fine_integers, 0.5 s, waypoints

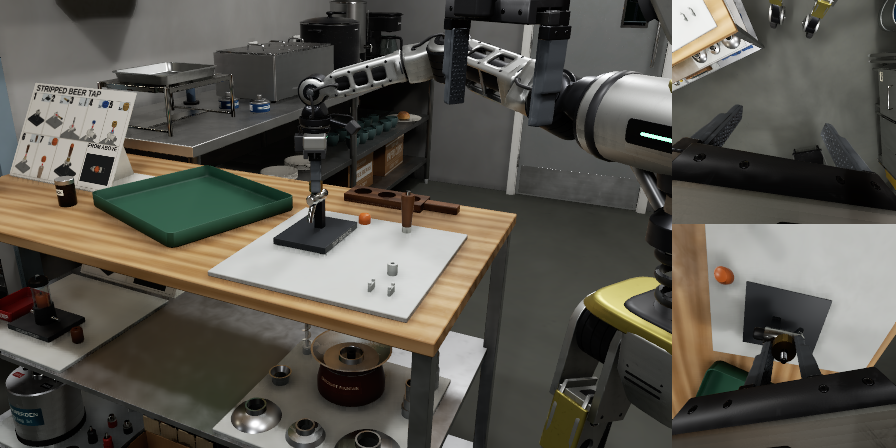R 247 -707 989, 0 0 -100, 48 88 0, 30. L 404 8 1301, 0 0 -100, 0 100 0, 110. Base. Camera 810 452 1406, -43 -82 -37, -88 47 0
24728,-70683,98880,-7815,-30427,-15,3004,40375,779,130070,-24,31408,-21,11000,0,0,0

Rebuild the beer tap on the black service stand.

24658,-70809,98881,-7773,-30414,-35,5399,40376,773,130070,-23,31409,-15,11000,6,3,3
